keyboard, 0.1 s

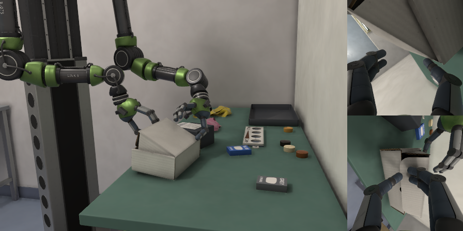R -85 269 1068, 76 59 -26, 56 -81 -19, 11, tips 0 -14 144, 12 13 146, -12 15 146. L 41 256 1025, -41 38 -83, 66 75 2, 79, tips 0 48 145, 12 -47 147, -12 -48 147. Base. Camera 374, -1 20 98, 100 4 0

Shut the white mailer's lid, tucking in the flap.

R> a1 r1 z3 L> a2 w1 z14
